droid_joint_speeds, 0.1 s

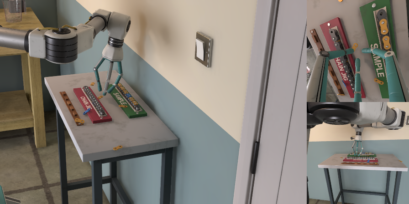R joints 88 43 -86 98 99 -92 105, 571 -178 37, -18 12 -98, 62 -75 -21, 27, tips 0 -20 200, 17 10 200, -18 10 200. Torso joints 343. Base. Camera 13 -1834 756, 39 83 -40, 91 -41 3

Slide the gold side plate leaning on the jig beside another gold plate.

[0.04, -0.03, -0.09, 0.46, -0.38, 0.13, 0.46, 0.90, 0.000, 0.023, 0.000, -0.013, -0.008, 0.000, 0.014, -0.003, 0.000, 0.001, 0.000, 0.000, 0.00]
